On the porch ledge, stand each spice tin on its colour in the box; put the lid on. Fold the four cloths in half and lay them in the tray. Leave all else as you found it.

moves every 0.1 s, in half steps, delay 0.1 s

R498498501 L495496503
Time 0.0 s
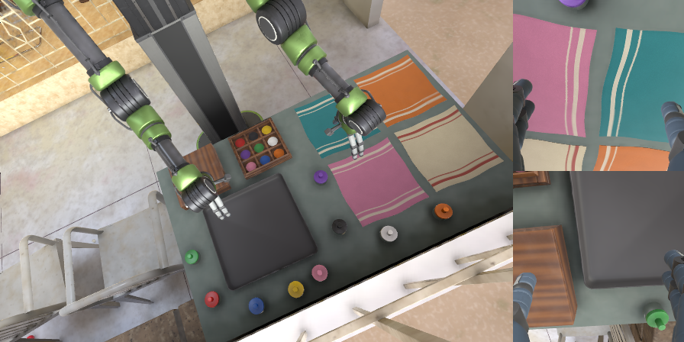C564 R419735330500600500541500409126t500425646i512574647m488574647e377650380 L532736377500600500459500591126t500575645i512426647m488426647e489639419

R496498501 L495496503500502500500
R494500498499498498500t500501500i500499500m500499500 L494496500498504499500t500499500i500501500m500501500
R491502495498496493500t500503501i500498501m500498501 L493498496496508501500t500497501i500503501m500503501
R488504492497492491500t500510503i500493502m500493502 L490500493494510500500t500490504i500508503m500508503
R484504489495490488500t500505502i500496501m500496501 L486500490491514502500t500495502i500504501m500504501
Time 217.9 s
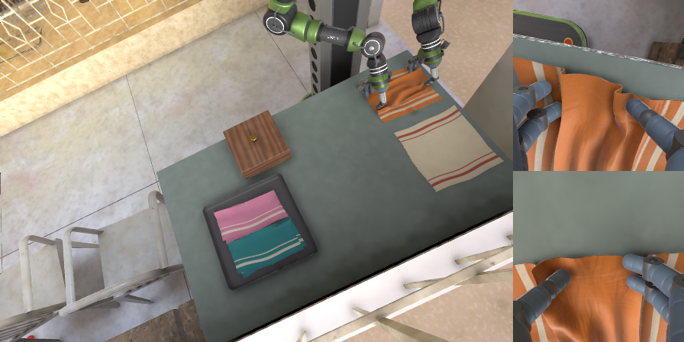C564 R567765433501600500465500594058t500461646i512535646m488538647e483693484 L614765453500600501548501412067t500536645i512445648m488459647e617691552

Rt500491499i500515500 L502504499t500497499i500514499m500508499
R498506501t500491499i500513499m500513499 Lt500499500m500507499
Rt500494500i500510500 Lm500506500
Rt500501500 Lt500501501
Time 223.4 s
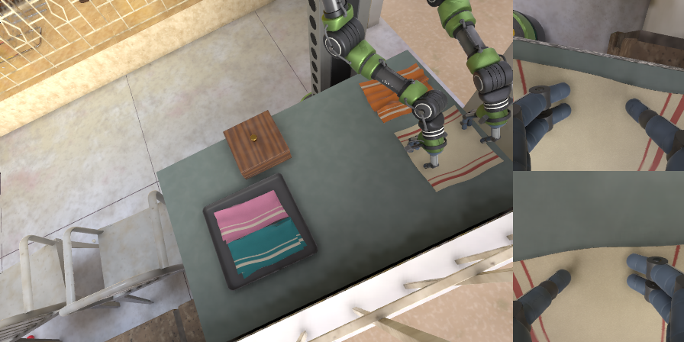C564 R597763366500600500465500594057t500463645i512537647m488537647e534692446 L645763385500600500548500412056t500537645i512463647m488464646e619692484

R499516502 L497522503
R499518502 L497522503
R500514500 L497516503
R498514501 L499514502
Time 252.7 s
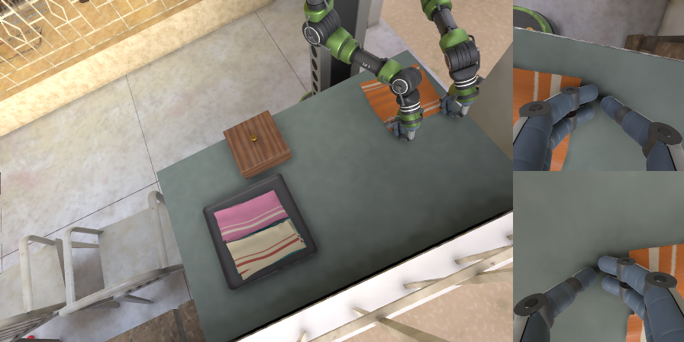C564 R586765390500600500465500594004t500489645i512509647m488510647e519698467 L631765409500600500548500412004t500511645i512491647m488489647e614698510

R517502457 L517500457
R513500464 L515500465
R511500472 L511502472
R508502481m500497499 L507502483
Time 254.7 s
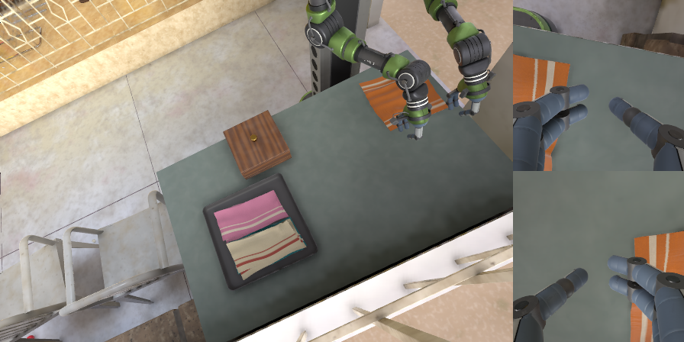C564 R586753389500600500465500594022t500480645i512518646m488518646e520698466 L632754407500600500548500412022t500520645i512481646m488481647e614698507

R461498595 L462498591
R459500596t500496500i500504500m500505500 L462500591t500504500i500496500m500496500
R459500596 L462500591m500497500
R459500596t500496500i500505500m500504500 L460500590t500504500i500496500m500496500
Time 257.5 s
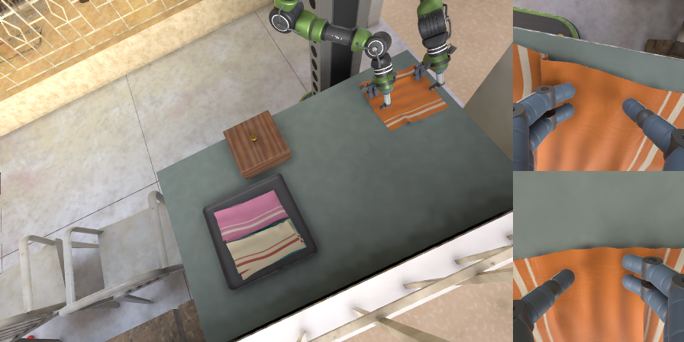C564 R569763429500600500465500594048t500467645i512532647m488532646e489695487 L616763444500600501548501412049t500534645i512468646m488468647e615695544

R500516500 L499516502
R499512502 L499512502
R499510502
R500508500 L499510502
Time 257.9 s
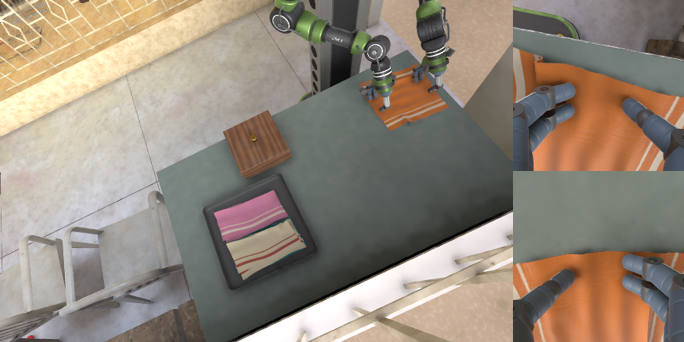C564 R569766429500600500464500593049t500466645i512532646m488532646e490695487 L616766444500600501548501412049t500534645i512468646m488468646e615695544

R500506500i500501501m500501501 L500508500i500499501
Rt500503500i500498501m500499501 L500506500t500497501i500501501m500502501
Rt500508499i500495500m500495500 Lt500492499i500505500m500506500
Rt500516496i500488498m500488498 Lt500484496i500512498m500512498
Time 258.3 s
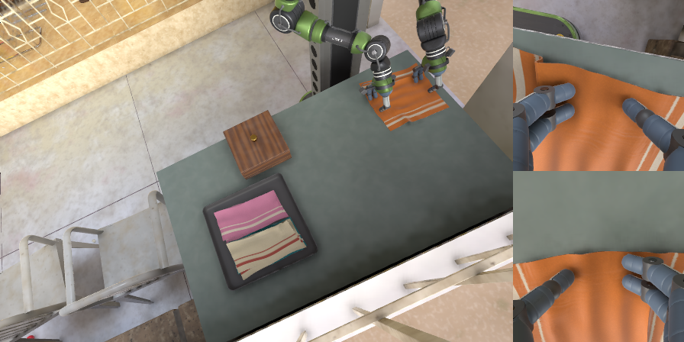C564 R569766429500600500464500593048t500466645i512532646m488532646e490695487 L616766444500600501548501412049t500533645i512468646m488468646e615695544

Rt500522493i500483496m500483496 Lt500478493i500518496m500518496
R501504498i500483496m500482496 Lt500483494i500518496m500518496
Rt500509498i500488498m500488498 Lt500492498i500511498
R501502498t500500502i500496501m500496501 Lt500500502i500503501m500505500
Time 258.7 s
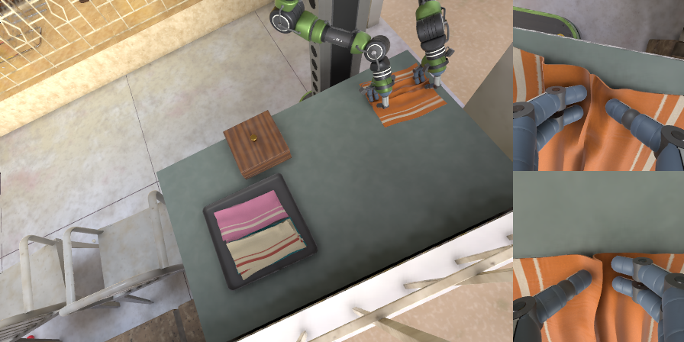C564 R569766429500600500465500594014t500487640i512519643m488518643e490695487 L616766444500600501548501412015t500513640i512483643m488481644e615695544

R500502500t500496504i500500502m500500502 L499502502t500504504i500499502m500501502
R499504502i500501502m500502502 L499504502t500504503i500498502m500499502
R499506502t500496503i500502502 L499506502t500503502i500498502
Rm500503502 L499508502t500503502m500498502
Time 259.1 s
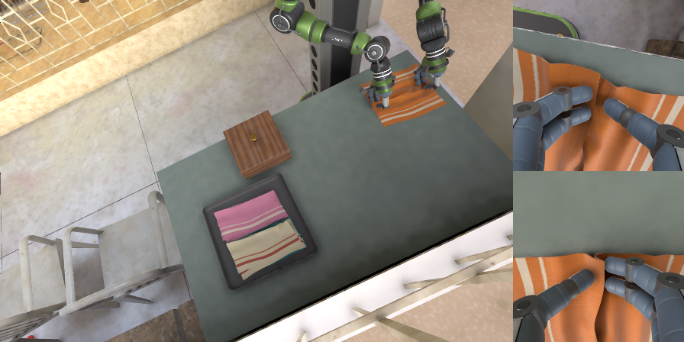C564 R570766429500600500465500594010t500487642i512514644m488514644e489695487 L616766444500600501548501412011t500514642i512486644m488486644e615695544

Rt500496502i500503502 Lt500504502i500497502m500497502
R500508500
Rt500494502i500505502m500505502 Lt500506502i500494502m500495502
R500506500t500490502i500509502m500509502 Lt500509502i500491502m500491502
Rt500487502i500511502m500511502 L499506502t500512502i500489502m500489502
Rt500487502i500512502m500512502 Lt500512503i500488503m500488503
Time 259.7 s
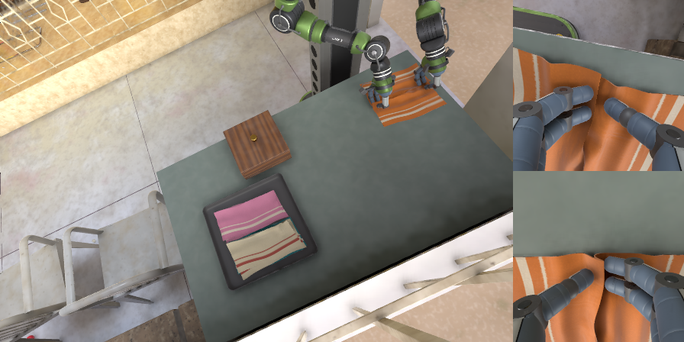C564 R570766429500600500465500594011t500486643i512514644m488514644e490695487 L616766444500600500548500412012t500515643i512486644m488486644e615695544

Rt500488503i500512503m500512503 Lt500513503i500488503m500488503
Rt500489503i500511503m500512503 Lt500512503i500488503m500489503
Rt500489503i500511503m500511503 Lt500512502i500488502m500489502
Rt500495502i500506502m500505502 Lt500508502i500491502m500492502
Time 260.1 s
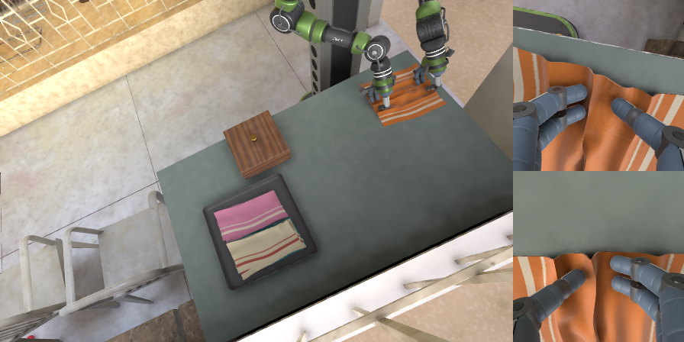C564 R570766429500600500465501594027t500477644i512521645m488521646e490695487 L616766444500600500548500412027t500523645i512479645m488479646e615695544

R498508501t500503500i500499500m500498500 L501508502t500504501i500495501m500496501
Rt500509498i500494499m500493499 Lt500493499i500505500m500505500
Rt500514495i500490497m500490497 Lt500485495i500511497m500511497
R498506499t500514495i500489497m500488497 Lt500479492i500516495m500516495
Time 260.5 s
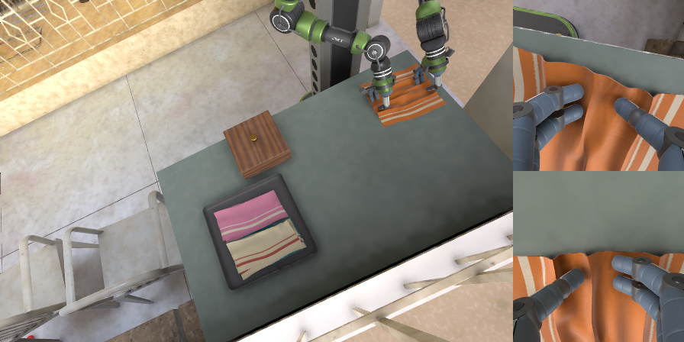C564 R570766429500600500465500594026t500479645i512521645m488521646e489695487 L616766444500600500548500412031t500525645i512477646m488477646e615695544

Rt500513495i500487497m500486496 Lt500483493i500515495m500515495
Rt500509497i500490498m500488497 Lt500489496i500512497m500511497
R501502498t500507498i500492499m500490498 Lt500494499i500508499m500507499
R500504500t500502501i500495500m500496500 L500504500t500496500i500506499m500505499
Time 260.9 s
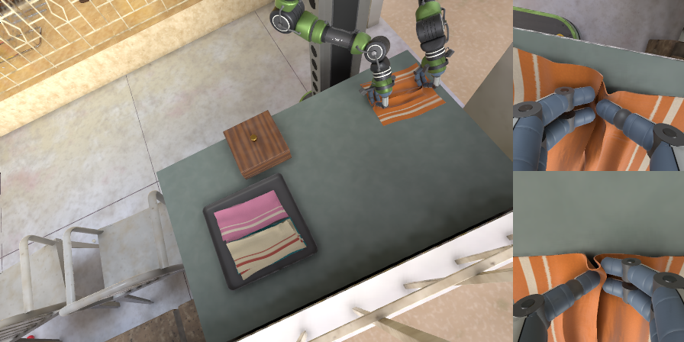C564 R570766429500600500465500594000t500493639i512511643m488510643e490695487 L616766444500600501548501412000t500506639i512489642m488490642e615695544

R499506502t500499502i500497500m500498501 L500506500t500499501i500505500m500504500
Rt500497503i500499501m500500501 Lt500501502i500502501m500501501
Rt500497502i500500501m500501501 Lt500503502i500500501m500499501
Rt500498501m500502501 Li500501501m500500501
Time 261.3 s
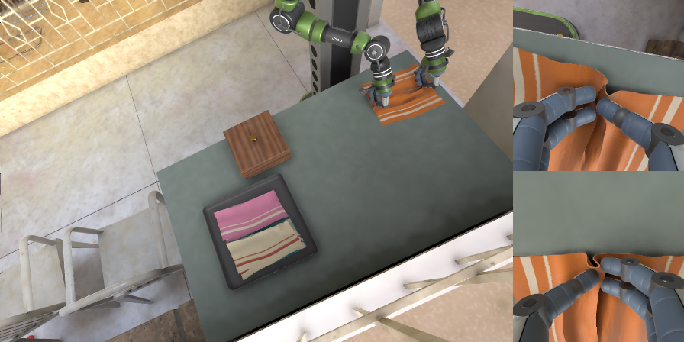C564 R569766429500600500465500594002t500491643i512510644m488508644e490695487 L616766444500600500548500412000t500508641i512489644m488491644e615695544

Rt500497501i500502501m500503501 Lt500502501i500500501m500499501
Rt500495502i500505502m500505502 Lt500501501i500501501m500500501
Rt500501500i500501501m500501501 Lt500494498i500506499m500505499
Rt500507498i500496500m500496500 L500506500t500488494i500511496m500510496
Rt500513494i500492497m500492497 Lt500488494i500512496m500510496
Rt500513494i500490497m500490497 Lm500510496
Rt500514493i500489496m500489496
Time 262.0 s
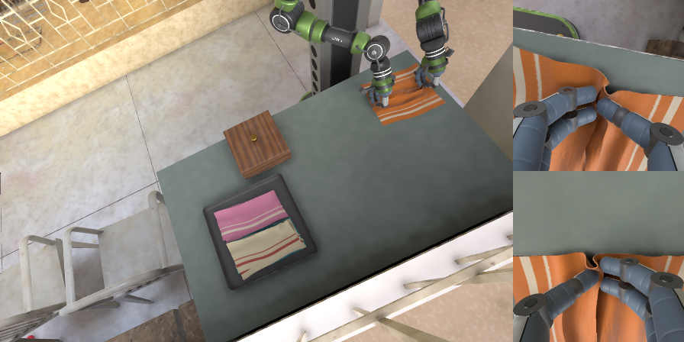C564 R569766429500600500465500594000t500492643i512510644m488508644e489695487 L616766445500600501548501412000t500507641i512490644m488492644e615695544

Rm500489495 Lm500510496
Ri500490496m500488495
R500506500
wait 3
R498500499 L501500498
R498492499 L501492498
R498480499i500490496 L502480499
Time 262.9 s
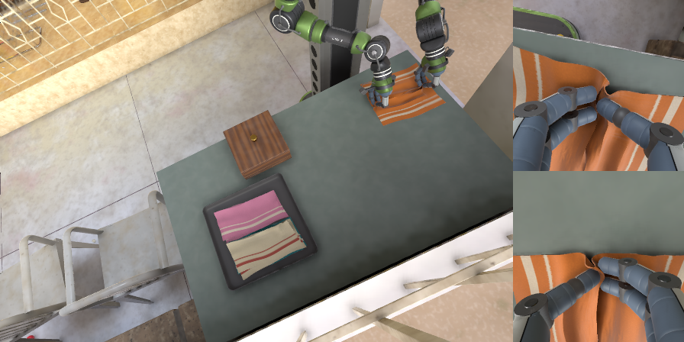C564 R570766429500600500464500593000t500493642i512508644m488508645e490695487 L616766445500600501548501412000t500507641i512490644m488492644e615695544

R499466502t500513494 L502468501t500488495i500511496m500510496
R499450502 L501454502m500510496
R499440502t500513494i500490496m500489495 L499442502
R499430502 L499432502t500488494i500511495
